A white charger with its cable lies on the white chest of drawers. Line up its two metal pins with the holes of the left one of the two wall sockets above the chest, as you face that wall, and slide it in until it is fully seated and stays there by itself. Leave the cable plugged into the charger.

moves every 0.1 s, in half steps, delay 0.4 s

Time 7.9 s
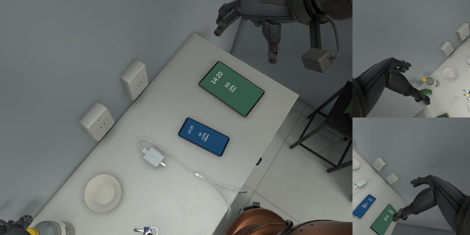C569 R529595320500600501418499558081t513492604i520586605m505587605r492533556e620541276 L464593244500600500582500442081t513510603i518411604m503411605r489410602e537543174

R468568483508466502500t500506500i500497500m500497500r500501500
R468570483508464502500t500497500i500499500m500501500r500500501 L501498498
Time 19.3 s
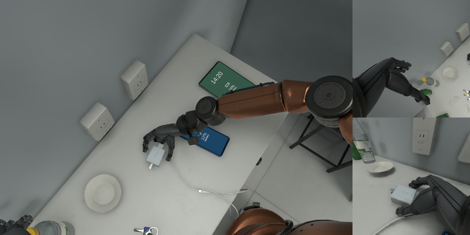C569 R487713305471569433408500540063t513502605i520577606m506577605r491534555e587640315 L464593244500600500582500442081t513510603i518411604m503411605r489410602e537543174

hold
Rt500503500i500497500m500495500
Rt500503500i500497500m500495500
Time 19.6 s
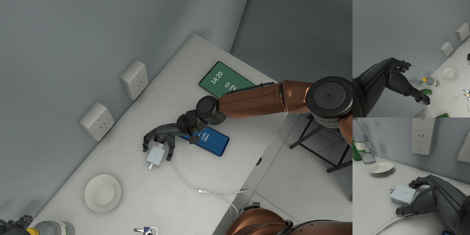C569 R488713305471568433408500540063t513502605i520577606m506577605r491534555e587640315 L464593244500600500582500442081t513510603i518411604m503411605r489410602e537543174

Rt500503500i500497500m500495500
Rt500503500i500497500m500495500
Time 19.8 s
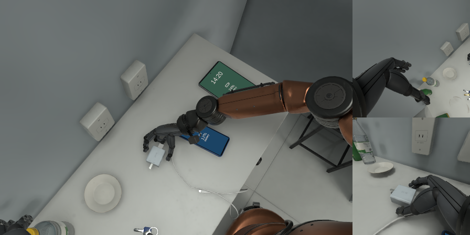C569 R487713305471568433408500540059t513503605i520575606m506575605r491534555e587640315 L464593244500600500582500442081t513510603i518411604m503411605r489410602e537543174

Rt500503500i500496500m500495500
Rt500503500m500495500
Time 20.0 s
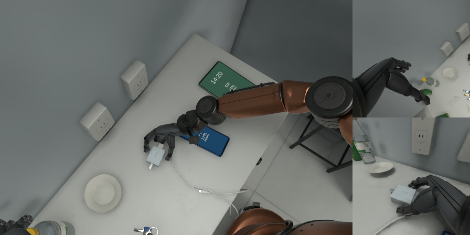C569 R487713305471568433408500540057t513504605i520574606m506573605r491534555e587640315 L464593244500600500582500442081t513510603i518411604m503411605r489410602e537543174

Rt500503500i500496500m500495500
Rt500504500i500495500m500499500
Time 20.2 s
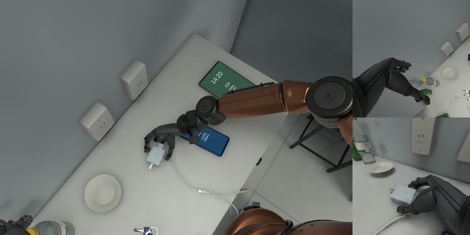C569 R487713305471568433408500540053t513506605i520572606m506570605r491534555e587640315 L464593244500600500582500442081t513510603i518411604m503411605r489410602e537543174

Rt500499500i500495500
Ri500494500
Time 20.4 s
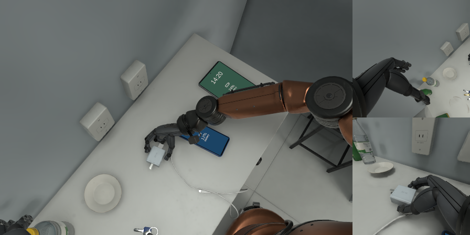C569 R487713305471568433408500540048t513508605i520570606m506566606r491534555e587640315 L464593244500600500582500442081t513510603i518411604m503411605r489410602e537543174

Ri500493500
Rt500503499i500497499m500498499
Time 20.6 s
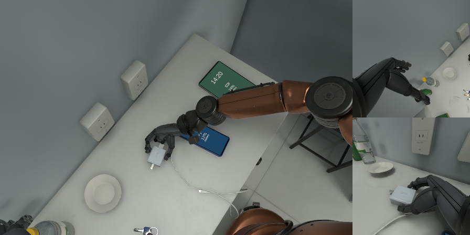C569 R487713305471568433408500540045t513509605i520568606m506564606r491534555e587640315 L464593244500600500582500442081t513510603i518411604m503411605r489410602e537543174

Rt501518498i499492498m499491498r500500499
Rt502533493i498485496m499485495r500500497
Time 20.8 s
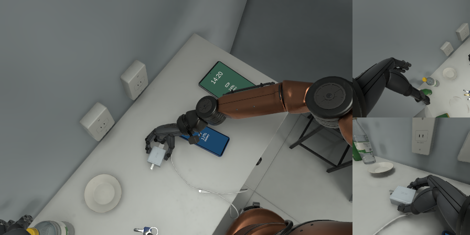C569 R487713305471568433408500540043t513509605i520566606m506564606r491534555e587640315 L464593244500600500582500442081t513510603i518411604m503411605r489410602e537543174

Rt503539488i498481494m499481493
Ri498480494
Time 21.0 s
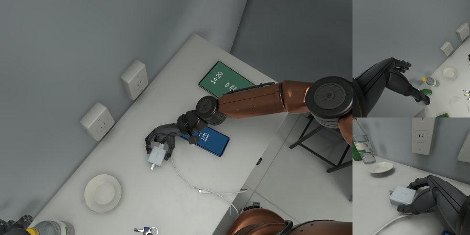C569 R487713305471568433408500540043t513508605i520563606m506564606r491534555e587640315 L464593244500600500582500442081t513510603i518411604m503411605r489410602e537543174

R500494500t503538488m499481493r500500498
R500488500496502498500t504539487i498479494r500500498
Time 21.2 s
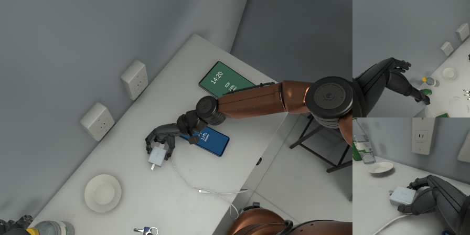C569 R487713305471568433408500540040t513509604i520561605m505562605r491534555e587640315 L464593244500600500582500442081t513510603i518411604m503411605r489410602e537543174

R500478500492506498500i497478494m500479493r500500498
R501472503488510498500
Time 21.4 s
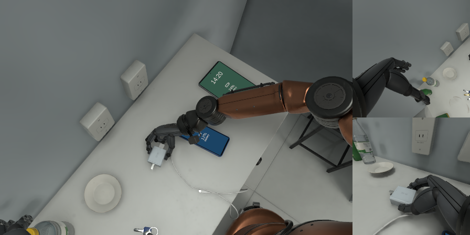C569 R487713305471568433408500540038t513510604i520561605m505562605r491534553e587640315 L464593244500600500582500442081t513510603i518411604m503411605r489410602e537543174

R499472506482514495500t504540486r500501498
R498476508477518492500
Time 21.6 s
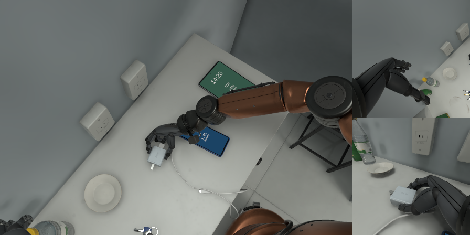C569 R487712305471568433409500540038t512511605i520561605m505562605r491534552e587640315 L464593244500600500582500442081t513510603i518411604m503411605r489410602e537543174

R497480510472522492500
R495484509472522494500i498478493m498479492r500501498
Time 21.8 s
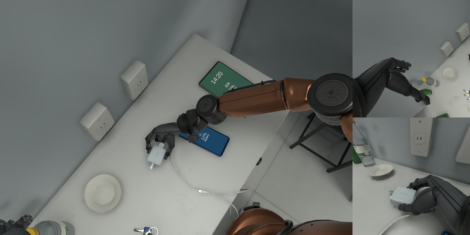C569 R487709305469566431410503543038t512510605i520561606m506561605r491534551e587638315 L464593244500600500582500442081t513510603i518411604m503411605r489410602e537543174

R496484512472522492500
R496484512471524491500
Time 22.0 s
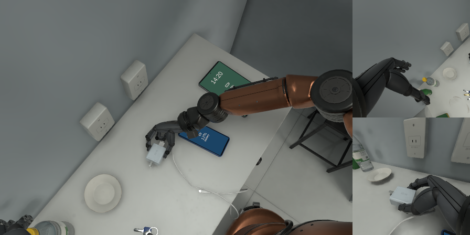C569 R487706305467561428413508548038t512510605i519561606m507561606r491535550e588636316 L464593244500600500582500442081t513510603i518411604m503411605r489410602e537543174

R495484509471524491500
R496486507472522492500
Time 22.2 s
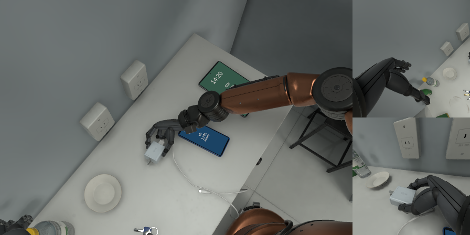C569 R486704306462554425417516554038t512510605i519561606m507561606r491535549e588635317 L464593244500600500582500442081t513510603i518411604m503411605r489410602e537543174

R496484507472522494500
R497484510470522493500
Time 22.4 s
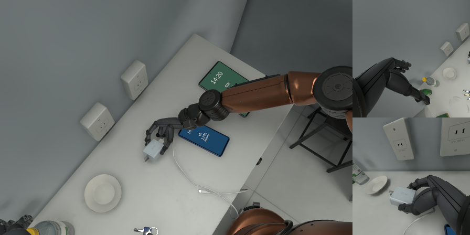C569 R486702308457548423423525559038t512510605i520561606m506561606r491536547e588634317 L464593244500600500582500442081t513510603i518411604m503411605r489410602e537543174

R497484510471524491500
R496484507472524492500
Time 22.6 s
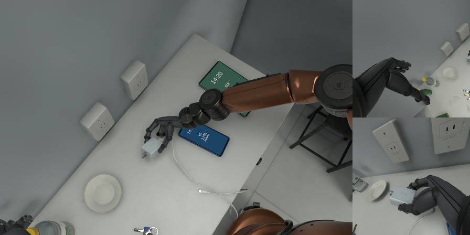C569 R485701308453542422428532561038t512510605i520561606m506561606r491536547e589633318 L464593244500600500582500442081t513510603i518411604m503411605r489410602e537543174

R496484507472522492500
R494484506471522491500
